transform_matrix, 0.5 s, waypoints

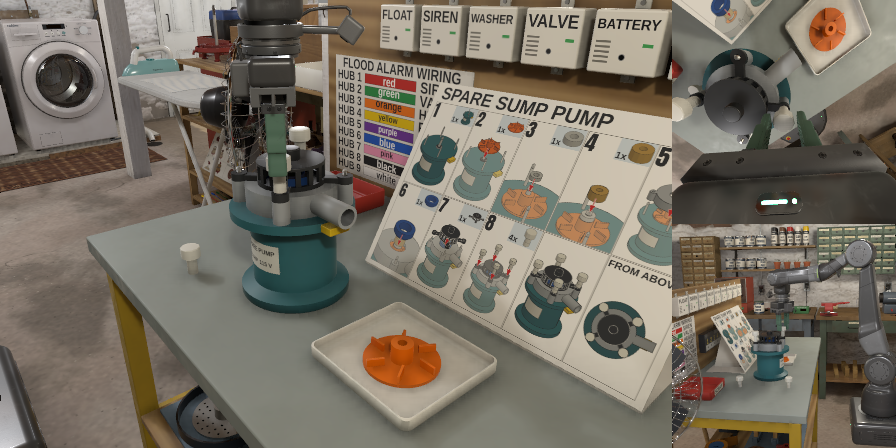R 473 -181 213, 0 0 -100, -55 -84 0, 36. Base. Camera 156 -691 396, 57 72 -41, 78 -62 -1
matrix: 0.835 -0.550 -0.001 0.473 -0.550 -0.835 -0.001 -0.181 0.000 0.002 -1.000 0.213; gripper: 0.036
base: 0.000 0.000 0.000

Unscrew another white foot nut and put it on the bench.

matrix: -0.111 -0.994 0.002 0.473 -0.994 0.111 0.005 -0.181 -0.006 -0.001 -1.000 0.214
